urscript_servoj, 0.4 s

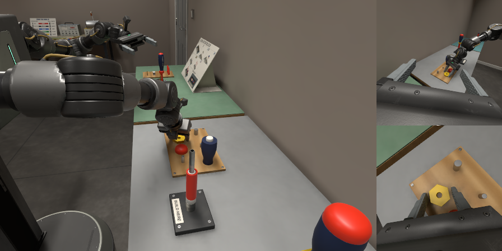R joints 91 6 -115 74 -32 6 -85, 631 55 828, 21 51 -83, 93 -37 0, 58. L joints 13 71 10 121 -40 18 -108, 509 342 1115, 61 -78 -16, -79 -59 -17, 110. Torso joints 677. Camera 564 -638 1286, 13 85 -50, 99 -14 1
servoj([1.5857, 0.1076, -2.0079, 1.2913, -0.5638, 0.0993, -1.4901]) # right
rq_move(120) # right
servoj([0.2184, 1.2404, 0.1754, 2.1094, -0.7024, 0.3180, -1.8873]) # left
rq_move(0) # left
set_torso([0.677])

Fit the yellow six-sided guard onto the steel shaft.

servoj([1.5930, 0.1076, -2.0046, 1.2937, -0.5694, 0.1032, -1.4859]) # right
rq_move(173) # right
